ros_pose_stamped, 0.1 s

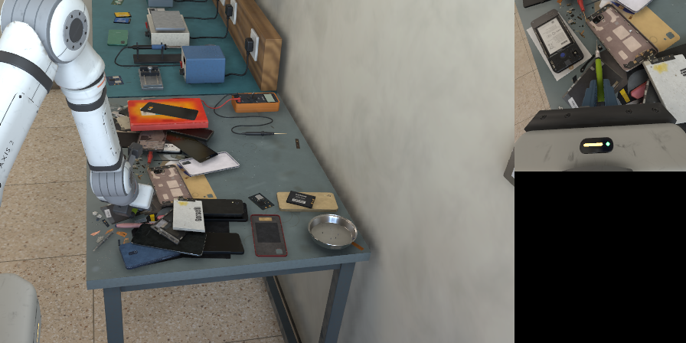R 352 506 19, 22 62 -76, 92 -38 -4, 12. Camera 306 -590 837, 24 80 -55, 97 -23 8
pose: {position: {x: 0.3521, y: 0.5060, z: 0.0192}, orientation: {x: -0.782, y: -0.516, z: -0.279, w: 0.210}}
gripper: {position: 0.0122}

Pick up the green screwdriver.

pose: {position: {x: 0.3505, y: 0.5061, z: 0.0290}, orientation: {x: -0.791, y: -0.508, z: -0.270, w: 0.210}}
gripper: {position: 0.0100}
